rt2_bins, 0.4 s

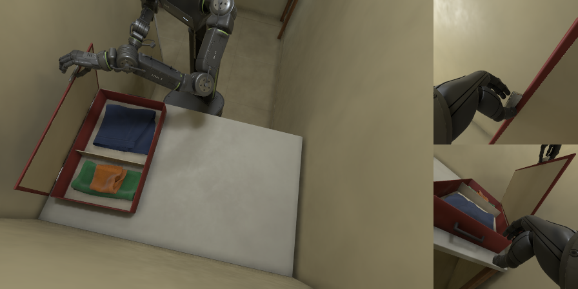R 392 -101 152, 40 7 -91, 90 17 41, 44, tips 12 11 105, 17 67 106, 3 68 105, -11 68 102, -23 69 92. L 644 -7 443, 68 -37 -63, -32 62 -71, 26, tips 12 -19 104, 17 -58 105, 4 -58 105, -10 -59 102, -24 -60 92. Base. Camera 766 642 1097, -33 -14 -93, -62 78 10

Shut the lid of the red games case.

0 128 128 128 128 128 128 117 128 128 128 128 128 128 128 128 128 128 128 128 128 128 128 119 147 118 127 125 130 176 129 127 128 128 128 128 128 128 128 128 128 128 128 128 128 128 128 128
